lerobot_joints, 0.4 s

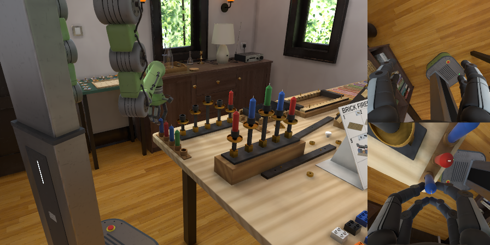R joints -26 14 -22 115 128 137 -33, 400 -40 84, -1 0 -100, -99 -12 1, 15, tips 18 -12 146, 18 19 146, -18 6 146, -18 -4 146. L joints 80 -12 3 120 56 -143 111, 129 465 99, 0 0 -100, 70 -71 0, 126, tips 18 74 147, 18 -74 147, -18 -74 147, -18 74 147. Torso joints 788. Base. Camera -508 -865 599, 74 54 -40, 59 -81 -2
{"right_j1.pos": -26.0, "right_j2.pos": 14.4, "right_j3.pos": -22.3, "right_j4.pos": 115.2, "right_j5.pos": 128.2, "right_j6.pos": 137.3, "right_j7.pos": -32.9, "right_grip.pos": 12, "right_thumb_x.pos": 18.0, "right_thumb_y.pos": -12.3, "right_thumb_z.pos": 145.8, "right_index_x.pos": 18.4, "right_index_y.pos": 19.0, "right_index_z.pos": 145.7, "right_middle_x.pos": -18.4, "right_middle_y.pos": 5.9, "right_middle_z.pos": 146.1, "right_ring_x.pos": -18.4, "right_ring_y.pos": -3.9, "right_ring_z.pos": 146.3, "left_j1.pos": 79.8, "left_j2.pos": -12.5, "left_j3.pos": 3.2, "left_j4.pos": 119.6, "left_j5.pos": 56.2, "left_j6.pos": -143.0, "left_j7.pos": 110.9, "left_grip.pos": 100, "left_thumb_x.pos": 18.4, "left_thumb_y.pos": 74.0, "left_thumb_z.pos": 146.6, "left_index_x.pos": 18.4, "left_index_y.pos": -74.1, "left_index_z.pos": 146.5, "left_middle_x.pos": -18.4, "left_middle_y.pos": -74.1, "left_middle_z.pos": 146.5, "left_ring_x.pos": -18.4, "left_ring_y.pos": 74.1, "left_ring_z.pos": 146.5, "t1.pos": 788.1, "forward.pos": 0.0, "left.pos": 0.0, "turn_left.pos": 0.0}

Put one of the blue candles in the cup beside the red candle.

{"right_j1.pos": -25.0, "right_j2.pos": 17.3, "right_j3.pos": -21.8, "right_j4.pos": 118.0, "right_j5.pos": 117.8, "right_j6.pos": 150.7, "right_j7.pos": -43.0, "right_grip.pos": 0, "right_thumb_x.pos": 18.1, "right_thumb_y.pos": 6.4, "right_thumb_z.pos": 137.0, "right_index_x.pos": 18.4, "right_index_y.pos": -8.6, "right_index_z.pos": 132.3, "right_middle_x.pos": -18.4, "right_middle_y.pos": -22.6, "right_middle_z.pos": 128.6, "right_ring_x.pos": -18.4, "right_ring_y.pos": 24.5, "right_ring_z.pos": 127.9, "left_j1.pos": 79.7, "left_j2.pos": -12.5, "left_j3.pos": 3.2, "left_j4.pos": 119.6, "left_j5.pos": 56.2, "left_j6.pos": -143.0, "left_j7.pos": 110.9, "left_grip.pos": 100, "left_thumb_x.pos": 18.4, "left_thumb_y.pos": 74.0, "left_thumb_z.pos": 146.6, "left_index_x.pos": 18.4, "left_index_y.pos": -74.1, "left_index_z.pos": 146.5, "left_middle_x.pos": -18.4, "left_middle_y.pos": -74.1, "left_middle_z.pos": 146.5, "left_ring_x.pos": -18.4, "left_ring_y.pos": 74.1, "left_ring_z.pos": 146.5, "t1.pos": 788.1, "forward.pos": 0.0, "left.pos": 0.1, "turn_left.pos": 0.0}
